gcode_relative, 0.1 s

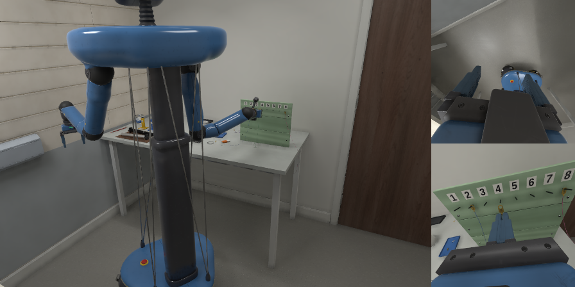R 147 -737 242, 51 -83 -23, -85 -52 0, 2. L 560 349 134, 0 0 -100, 0 -100 0, 94. Base. Camera -1236 435 716, 80 -48 -36, -52 -85 -2

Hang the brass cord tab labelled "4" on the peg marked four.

T1 G91 G1 X4.0 Y-5.5 Z-1.8 A0.0 B0.0 C0.0 S0.0
